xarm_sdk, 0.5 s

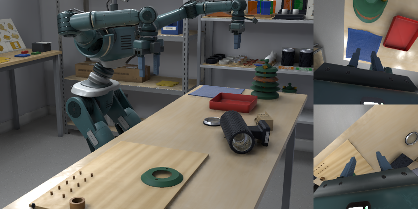R 443 -418 1005, 1 0 -100, 32 95 0, 60. L 534 383 1009, 0 -1 -100, 4 -100 1, 32. Base. Camera 1180 -1785 1311, -44 86 -27, 89 46 -1
right.set_servo_cartesian([443.3, -417.9, 1005.5, 179.8, 0.3, 161.5])
right.set_gripper_position(467)
left.set_servo_cartesian([533.6, 383.2, 1008.9, 179.5, -0.1, 2.0])
left.set_gripper_position(249)
base.move(0.0, 0.0, 0.0)

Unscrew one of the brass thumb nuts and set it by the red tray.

right.set_servo_cartesian([442.5, -417.8, 1004.5, 180.0, 0.2, 161.5])
left.set_servo_cartesian([533.5, 382.9, 1009.1, 179.6, -0.1, 2.1])
base.move(1.7, 16.0, -1.8)
